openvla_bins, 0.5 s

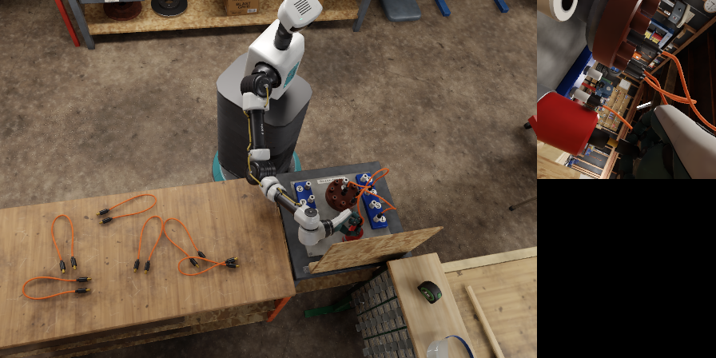R 353 182 1486, 91 39 10, 33 -87 38, 1, tips 18 37 104, 18 60 107, 7 45 62, -10 43 56, -22 42 51. Base. Camera 2387, 10 -45 -89

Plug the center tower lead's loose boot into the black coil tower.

128 126 124 128 128 128 0 127 121 135 127 133 134 128 129 127 128 129 126 127 129 127 128 128 128
